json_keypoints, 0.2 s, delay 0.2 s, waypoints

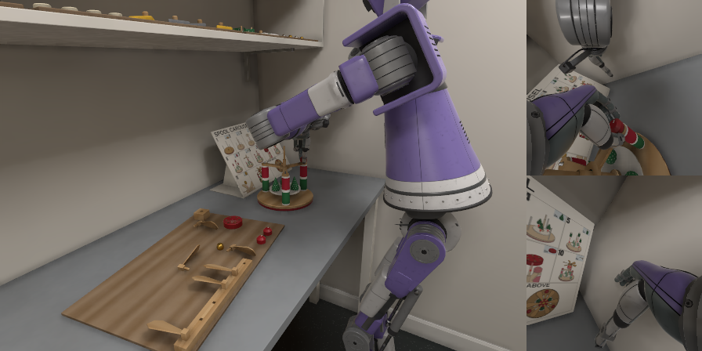R 490 -400 172, 27 -32 -91, 59 -69 42, 96, tips 15 -12 123, 21 106 124, 4 106 125, -13 107 122. L 383 -167 156, 2 -3 -100, -52 85 -3, 28, tips 15 -25 125, 24 -68 126, 6 -69 125, -10 -40 66. Base. Camera -135 899 501, 53 -78 -33, -84 -54 -4
{"right": {"points": [457.7, -361.0, 280.8, 455.8, -359.6, 147.6, 524.0, -439.9, 196.3], "thumb": [14.9, -12.1, 123.0], "index": [21.1, 105.7, 124.2], "middle": [4.0, 106.3, 125.3], "ring": [-12.5, 106.7, 121.6]}, "left": {"points": [381.0, -164.3, 275.9, 370.8, -146.8, 155.1, 396.1, -188.2, 156.7], "thumb": [15.4, -25.1, 124.5], "index": [23.9, -68.5, 125.5], "middle": [6.0, -68.8, 125.0], "ring": [-9.9, -40.3, 65.8]}, "base": [0.0, 0.0, 0.000]}

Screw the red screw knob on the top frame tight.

{"right": {"points": [457.0, -361.2, 281.0, 455.1, -359.8, 147.7, 523.2, -440.1, 196.4], "thumb": [14.9, -12.0, 123.1], "index": [21.1, 105.6, 124.2], "ring": [-12.6, 106.7, 121.6]}, "left": {"points": [380.2, -164.4, 274.9, 375.5, -155.7, 154.5, 389.8, -179.1, 155.4], "thumb": [15.4, -29.2, 124.5], "index": [24.0, -63.5, 125.6], "middle": [6.5, -62.4, 125.1], "ring": [-9.9, -40.3, 65.9]}, "base": [-0.2, 0.1, -0.001]}
